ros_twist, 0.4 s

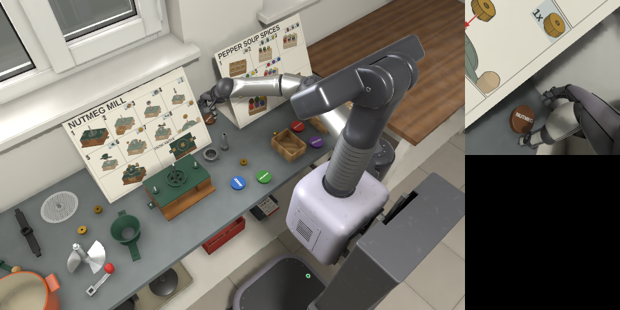R 682 -108 54, 0 0 -100, 100 0 0, 67, tips 13 0 105, 20 79 105, 5 79 105, -8 34 55. Base. Camera -118 421 1019, 47 -38 -79, -63 -78 0

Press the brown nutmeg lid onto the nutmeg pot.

twist: {linear: {x: 0.001, y: 0.001, z: -0.023}, angular: {x: 0.00, y: 0.00, z: 0.00}}
gripper: {position: 0.067}
thumb: {thumb_x: 0.000, thumb_y: 0.000, thumb_z: 0.000}
index: {index_x: 0.000, index_y: 0.000, index_z: 0.000}
middle: {middle_x: 0.000, middle_y: 0.000, middle_z: 0.000}
ring: {ring_x: 0.000, ring_y: 0.000, ring_z: 0.000}
cmd_vel: {linear: {x: 0.000, y: 0.000}, angular: {z: 0.000}}
